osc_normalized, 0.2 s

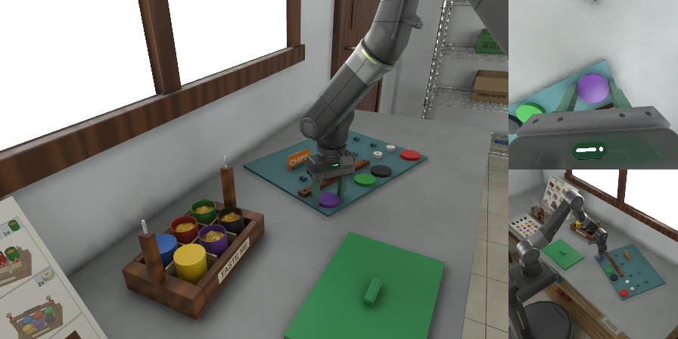R 572 -150 23, 0 0 -100, 64 76 0, 59. Base. Camera 299 574 526, 50 -72 -48, -84 -54 -5

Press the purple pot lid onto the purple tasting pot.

[0.002, 0.000, -0.001, 0.000, 0.000, 0.000, 0.12, 0.000, 0.000, 0.000]
